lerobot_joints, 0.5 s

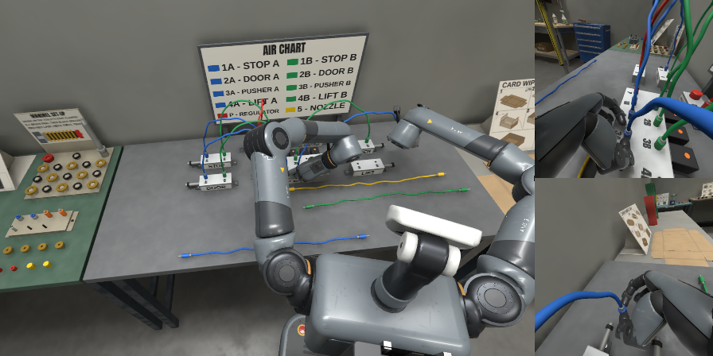R joints 103 55 -93 84 -115 73 -34, 712 -134 105, 60 31 -74, 29 -94 -16, 1, tips 17 33 108, 25 57 109, 6 45 63, -14 44 55. L joints 121 45 -125 90 -78 97 21, 544 216 52, 50 37 -78, 71 -69 12, 10, tips 17 -27 108, 26 -64 109, 6 -43 69, -13 -41 62. Torso joints 517. Base. Camera -162 186 854, 62 13 -77, 17 -98 -3
{"right_j1.pos": 103.4, "right_j2.pos": 55.3, "right_j3.pos": -93.1, "right_j4.pos": 83.6, "right_j5.pos": -114.7, "right_j6.pos": 72.7, "right_j7.pos": -34.1, "right_grip.pos": 1, "right_thumb_x.pos": 17.0, "right_thumb_y.pos": 33.5, "right_thumb_z.pos": 107.7, "right_index_x.pos": 24.9, "right_index_y.pos": 57.2, "right_index_z.pos": 109.1, "right_middle_x.pos": 5.6, "right_middle_y.pos": 45.5, "right_middle_z.pos": 63.2, "right_ring_x.pos": -13.6, "right_ring_y.pos": 43.6, "right_ring_z.pos": 55.5, "left_j1.pos": 121.2, "left_j2.pos": 45.1, "left_j3.pos": -124.8, "left_j4.pos": 89.6, "left_j5.pos": -78.2, "left_j6.pos": 96.5, "left_j7.pos": 21.2, "left_grip.pos": 10, "left_thumb_x.pos": 17.3, "left_thumb_y.pos": -27.4, "left_thumb_z.pos": 108.1, "left_index_x.pos": 25.5, "left_index_y.pos": -64.3, "left_index_z.pos": 108.9, "left_middle_x.pos": 5.6, "left_middle_y.pos": -43.4, "left_middle_z.pos": 69.3, "left_ring_x.pos": -13.2, "left_ring_y.pos": -40.7, "left_ring_z.pos": 62.2, "t1.pos": 517.5, "forward.pos": 0.0, "left.pos": 0.0, "turn_left.pos": 0.0}

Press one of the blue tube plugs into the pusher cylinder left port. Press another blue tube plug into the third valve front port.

{"right_j1.pos": 104.6, "right_j2.pos": 54.0, "right_j3.pos": -94.3, "right_j4.pos": 83.6, "right_j5.pos": -114.1, "right_j6.pos": 72.9, "right_j7.pos": -32.6, "right_grip.pos": 0, "right_thumb_x.pos": 20.2, "right_thumb_y.pos": 44.3, "right_thumb_z.pos": 103.0, "right_index_x.pos": 23.9, "right_index_y.pos": 45.7, "right_index_z.pos": 101.6, "right_middle_x.pos": 5.6, "right_middle_y.pos": 45.5, "right_middle_z.pos": 63.3, "right_ring_x.pos": -13.6, "right_ring_y.pos": 43.7, "right_ring_z.pos": 55.3, "left_j1.pos": 128.7, "left_j2.pos": 51.0, "left_j3.pos": -124.4, "left_j4.pos": 100.2, "left_j5.pos": -75.8, "left_j6.pos": 98.5, "left_j7.pos": 25.1, "left_grip.pos": 10, "left_thumb_x.pos": 17.3, "left_thumb_y.pos": -27.2, "left_thumb_z.pos": 108.1, "left_index_x.pos": 25.5, "left_index_y.pos": -64.3, "left_index_z.pos": 108.6, "left_middle_x.pos": 5.6, "left_middle_y.pos": -43.6, "left_middle_z.pos": 74.2, "left_ring_x.pos": -13.2, "left_ring_y.pos": -40.2, "left_ring_z.pos": 66.4, "t1.pos": 518.6, "forward.pos": 0.1, "left.pos": 0.0, "turn_left.pos": 0.0}
